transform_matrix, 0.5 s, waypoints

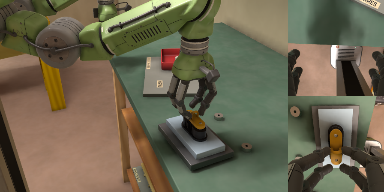R 449 -365 95, 0 0 -100, -99 -10 0, 17, tips 18 -16 147, 18 17 147, -18 14 145, -18 -14 145. L 356 154 96, 0 0 -100, 0 -100 0, 126, tips 18 74 147, 18 -74 147, -18 -74 147, -18 74 147. Base. Camera 168 -927 491, 24 83 -50, 95 -30 -3
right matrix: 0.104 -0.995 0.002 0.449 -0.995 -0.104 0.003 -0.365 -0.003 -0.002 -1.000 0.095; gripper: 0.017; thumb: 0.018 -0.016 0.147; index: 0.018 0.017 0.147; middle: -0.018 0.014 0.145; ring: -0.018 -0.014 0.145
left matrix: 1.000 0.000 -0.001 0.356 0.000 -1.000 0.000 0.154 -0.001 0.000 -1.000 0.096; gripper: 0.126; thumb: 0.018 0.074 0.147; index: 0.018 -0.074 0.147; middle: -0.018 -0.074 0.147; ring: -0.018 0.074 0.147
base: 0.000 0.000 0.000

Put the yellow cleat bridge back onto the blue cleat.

right matrix: 0.105 -0.995 0.000 0.449 -0.995 -0.105 -0.002 -0.365 0.002 0.000 -1.000 0.086; gripper: 0.003; thumb: 0.018 -0.014 0.145; index: 0.018 0.014 0.146; middle: -0.018 0.016 0.146; ring: -0.018 -0.015 0.145
left matrix: 1.000 0.000 0.000 0.357 0.000 -1.000 -0.001 0.154 0.000 0.001 -1.000 0.096
